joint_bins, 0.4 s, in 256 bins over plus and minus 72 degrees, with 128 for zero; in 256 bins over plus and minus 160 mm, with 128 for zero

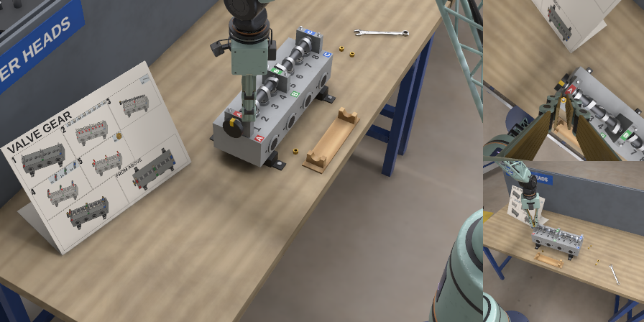R joints 1 26 111 0 42 -32, 707 -6 203, 0 0 -100, 52 -85 0, 11. Torso joints 120. Camera 59 1106 1438, 35 -58 -74, -86 -51 0

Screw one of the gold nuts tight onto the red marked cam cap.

128 128 128 128 128 190 0 128
